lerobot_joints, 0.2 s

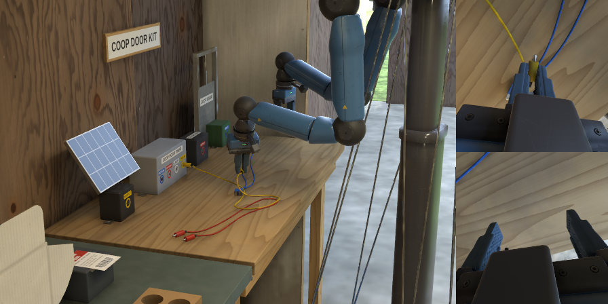R joints 8 11 102 0 -113 -8, 489 -272 122, 0 0 -100, 0 -100 0, 94. L joints 11 -12 116 16 -94 -55, 399 214 71, 21 -24 -95, -73 -68 1, 13. Torso joints 801. Base. Camera -685 2078 732, 50 -82 -27, -86 -52 -1
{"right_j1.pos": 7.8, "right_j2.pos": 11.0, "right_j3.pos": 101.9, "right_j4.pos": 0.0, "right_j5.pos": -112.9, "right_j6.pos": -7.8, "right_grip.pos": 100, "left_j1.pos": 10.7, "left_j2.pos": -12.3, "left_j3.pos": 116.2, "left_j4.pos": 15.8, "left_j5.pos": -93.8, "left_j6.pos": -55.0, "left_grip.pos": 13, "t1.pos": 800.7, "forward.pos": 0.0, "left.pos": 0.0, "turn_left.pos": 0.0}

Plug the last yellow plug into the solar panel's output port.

{"right_j1.pos": 7.8, "right_j2.pos": 11.0, "right_j3.pos": 101.8, "right_j4.pos": 0.0, "right_j5.pos": -112.9, "right_j6.pos": -7.8, "right_grip.pos": 100, "left_j1.pos": 18.8, "left_j2.pos": -8.8, "left_j3.pos": 113.3, "left_j4.pos": 15.5, "left_j5.pos": -94.8, "left_j6.pos": -56.6, "left_grip.pos": 0, "t1.pos": 800.7, "forward.pos": -0.1, "left.pos": 0.0, "turn_left.pos": 0.0}
